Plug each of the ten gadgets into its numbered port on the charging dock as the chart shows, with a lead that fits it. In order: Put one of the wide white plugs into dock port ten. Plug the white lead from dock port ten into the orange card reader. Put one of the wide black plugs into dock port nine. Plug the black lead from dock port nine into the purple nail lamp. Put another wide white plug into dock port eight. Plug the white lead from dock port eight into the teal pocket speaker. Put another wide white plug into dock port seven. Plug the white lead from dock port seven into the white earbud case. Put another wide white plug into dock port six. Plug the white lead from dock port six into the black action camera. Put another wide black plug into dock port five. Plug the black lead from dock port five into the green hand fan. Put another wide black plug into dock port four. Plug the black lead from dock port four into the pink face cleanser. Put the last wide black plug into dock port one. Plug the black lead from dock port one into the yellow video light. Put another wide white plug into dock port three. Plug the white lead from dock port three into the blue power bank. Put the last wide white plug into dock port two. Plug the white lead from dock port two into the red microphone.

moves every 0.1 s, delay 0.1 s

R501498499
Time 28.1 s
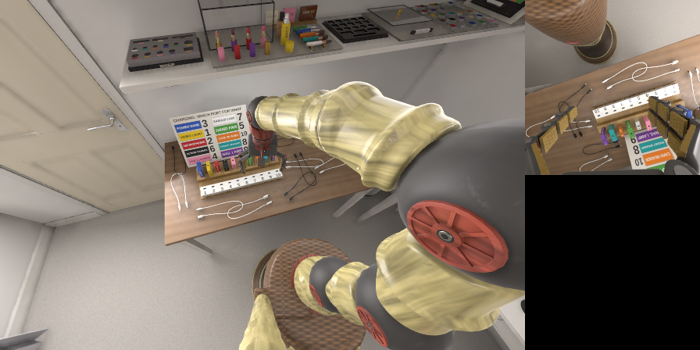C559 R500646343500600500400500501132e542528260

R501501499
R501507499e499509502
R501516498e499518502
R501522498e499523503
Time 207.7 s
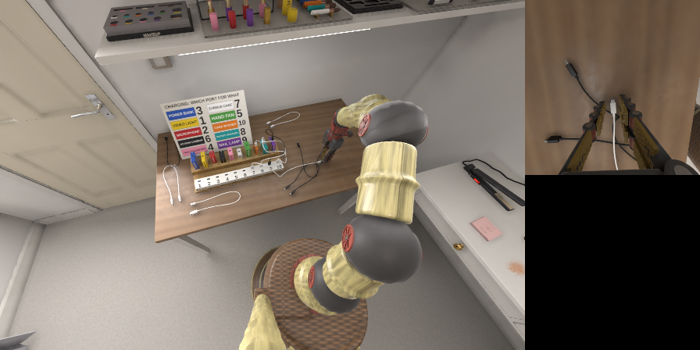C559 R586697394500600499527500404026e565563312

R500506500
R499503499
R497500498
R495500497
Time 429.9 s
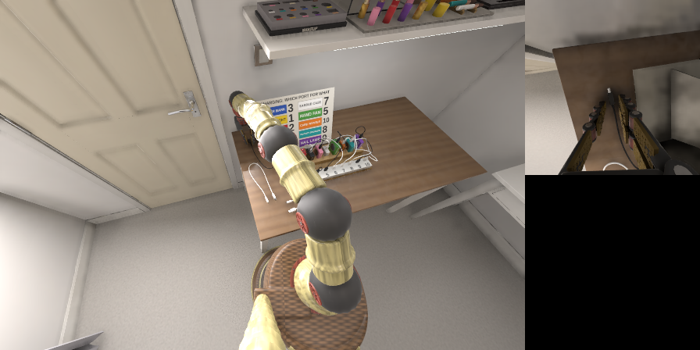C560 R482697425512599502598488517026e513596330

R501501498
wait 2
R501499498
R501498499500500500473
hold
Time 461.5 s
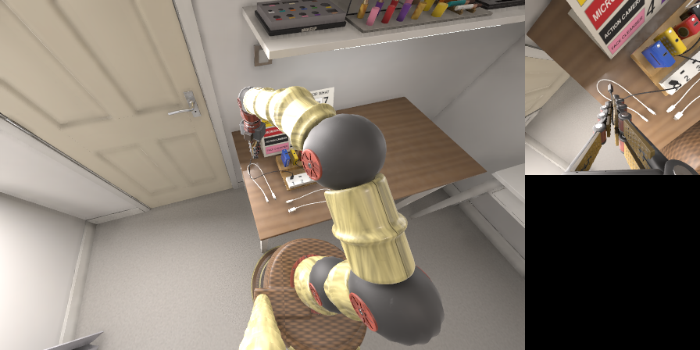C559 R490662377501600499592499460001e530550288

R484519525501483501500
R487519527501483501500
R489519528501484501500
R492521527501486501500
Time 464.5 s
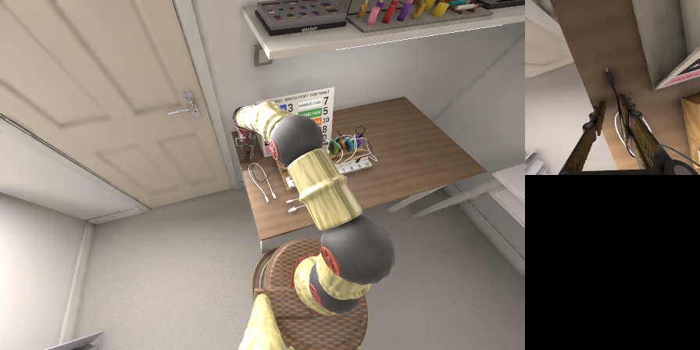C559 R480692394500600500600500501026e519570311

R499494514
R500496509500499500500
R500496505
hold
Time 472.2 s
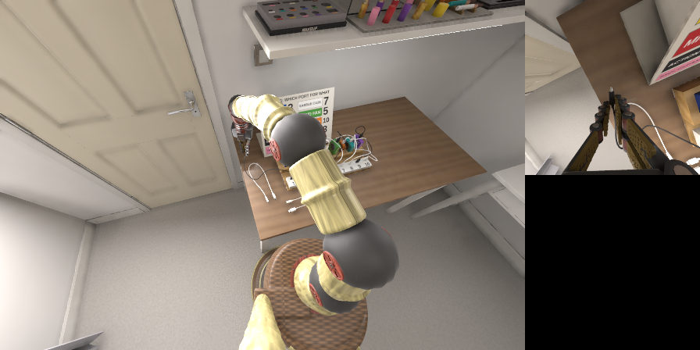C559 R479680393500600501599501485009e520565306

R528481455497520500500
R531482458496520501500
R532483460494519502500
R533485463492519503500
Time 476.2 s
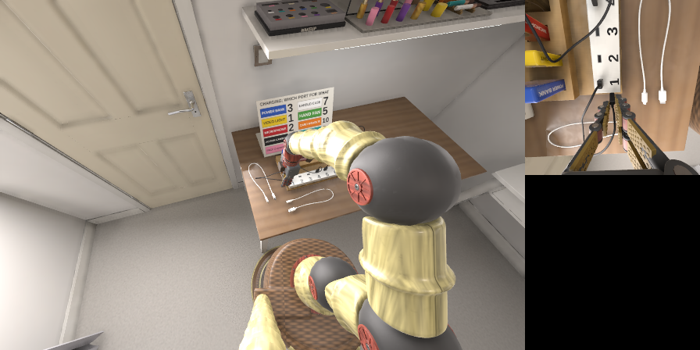C559 R528686352500600500527500404011e543548275

R501498500506500481500
R501498500505500484500
R501498500503500489500
R501498499502500494500
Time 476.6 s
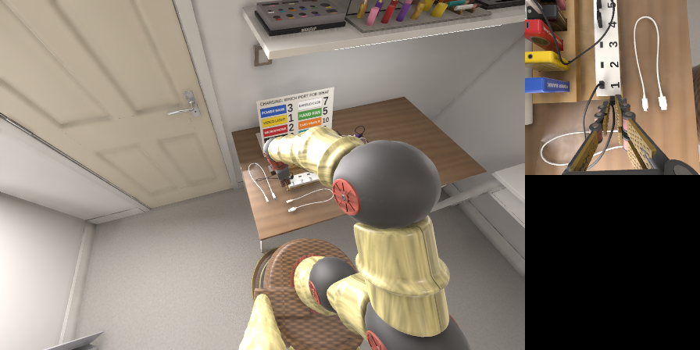C559 R528686352525597507528500404011e539548274

hold
hold
R502499499500500500490
hold
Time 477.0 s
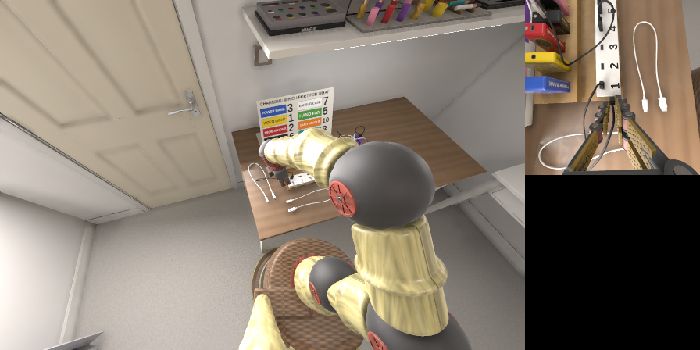C559 R528686352528596508528500404010e537549274

hold
hold
hold
hold
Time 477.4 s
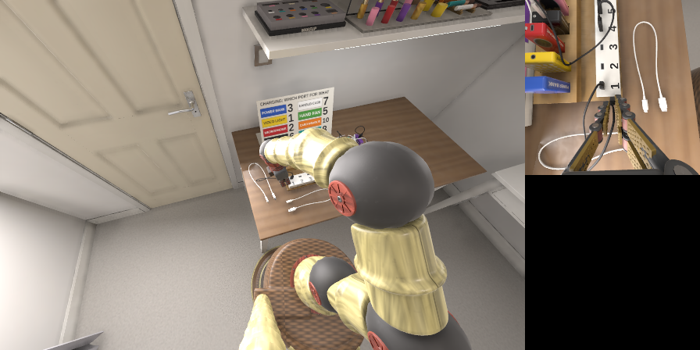C559 R528686352528596508528500404010e537549275

hold
hold
R501498499
R498497499
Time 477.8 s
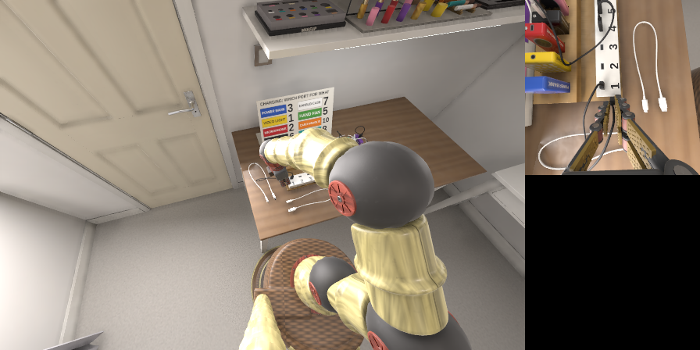C559 R528686352528596508528500404009e537549275

R496495498
R493491497
R493488496
R495488497
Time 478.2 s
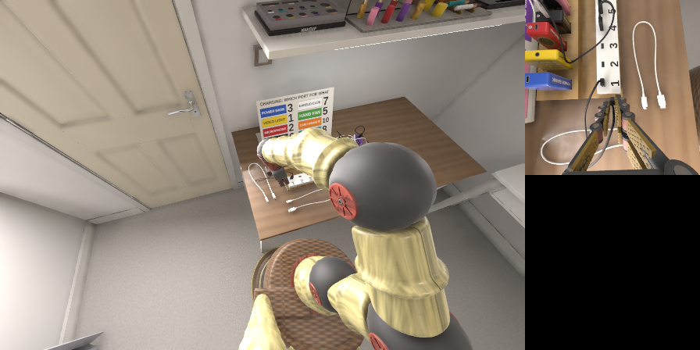C559 R525684351529595509528500404009e537548274

R498491498
hold
hold
hold
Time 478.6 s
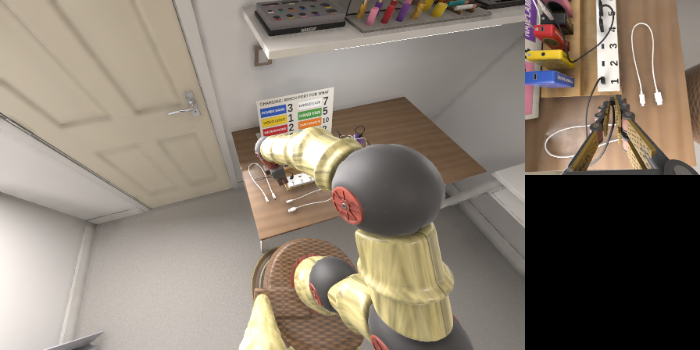C559 R524681351529595508528500404009e537547272

R501498499
hold
R501496499
R501491499
R501481500
R501466501500500501500
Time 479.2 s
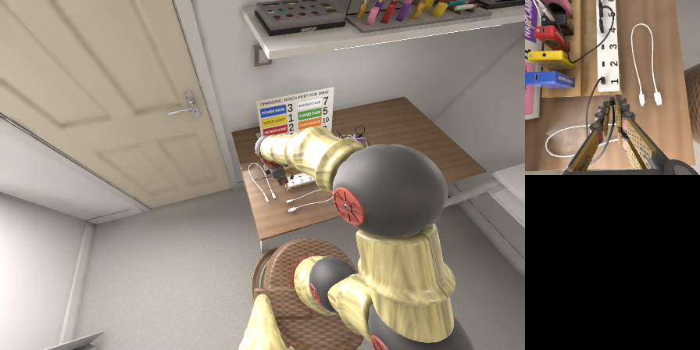C559 R524680351529595508528500404009e537547271

R502455503499500502500
R505451509498501504500
R509454517497501506500
R514465530497501509500
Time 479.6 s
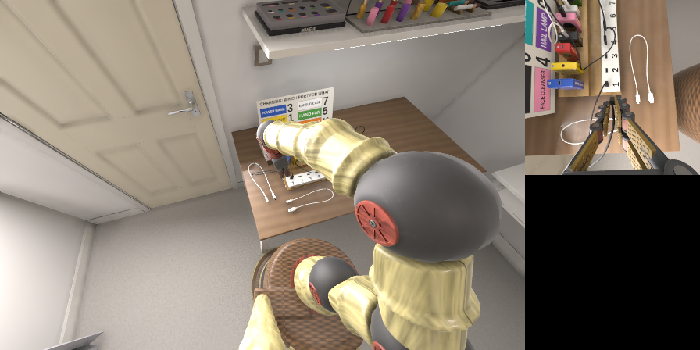C559 R525663353525596508527501404009e541542265

R519477540497501510500
R522488546497501510500
R522494547498501509500
R520500543499500508500
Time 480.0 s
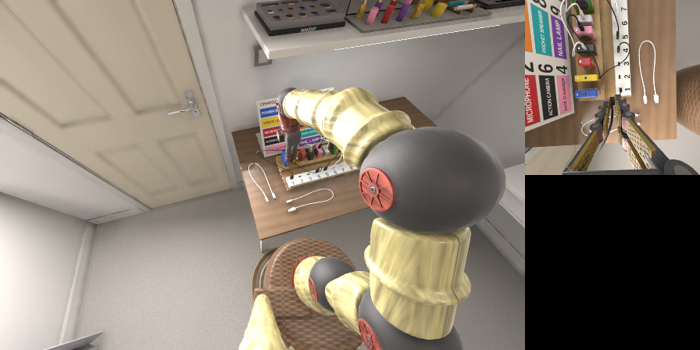C559 R532652369511599502526499403009e543540274

R517502537500500507500
R512506527500500506500
R507507518500501504500
R503508509500500502500
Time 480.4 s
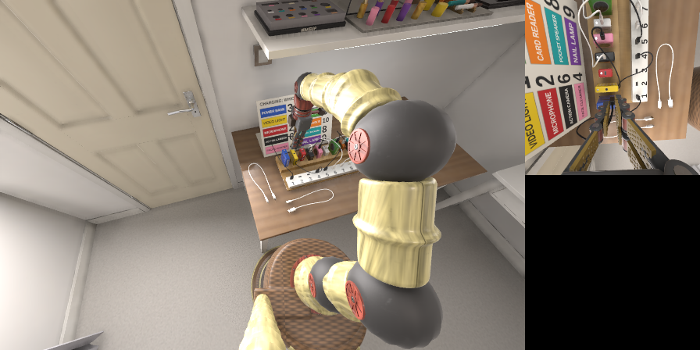C559 R539654384500600499526499403009e545544288

R501507505501500501500
R500505501
R500502499
Re501515500
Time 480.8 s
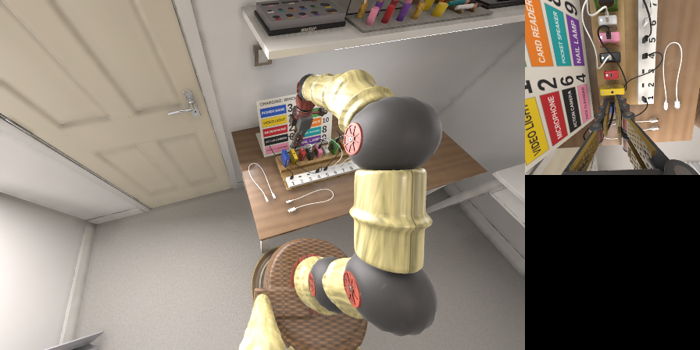C559 R539658388498600500526500403009e546546292

hold
hold
Re500512502
Re500511502
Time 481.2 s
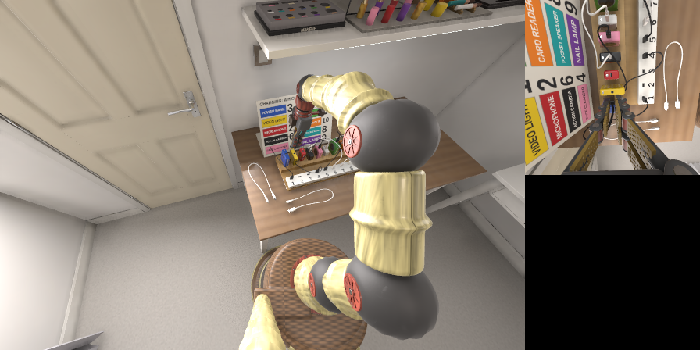C559 R539658388498600500526500403009e546547291

Re500511502
Re500510502
hold
hold
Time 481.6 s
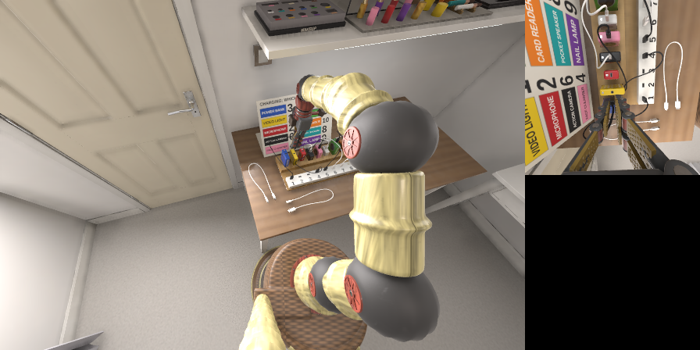C559 R539658388498600500526500403009e546548291

hold
hold
hold
hold
Re500508503
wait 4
R503502499500500501500
R505505500
R506508500
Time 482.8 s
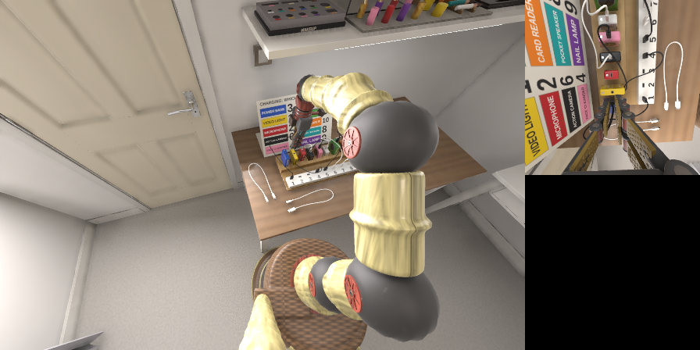C559 R539658388498600500526500403009e546548291

R505509499
R503509499
R502508499500500501500
R501505499
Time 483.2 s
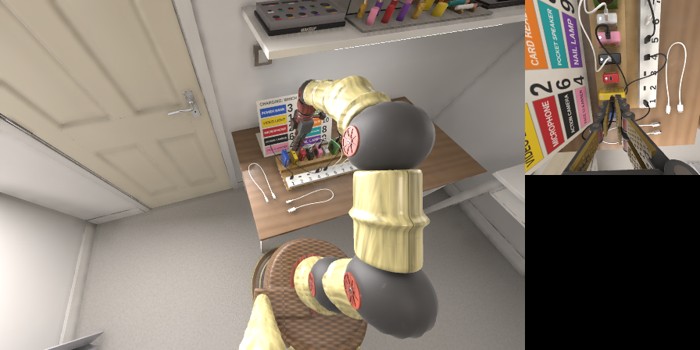C559 R541663388497600499526500403009e546549293

R500503499
R499502499
R499502498
R500502498
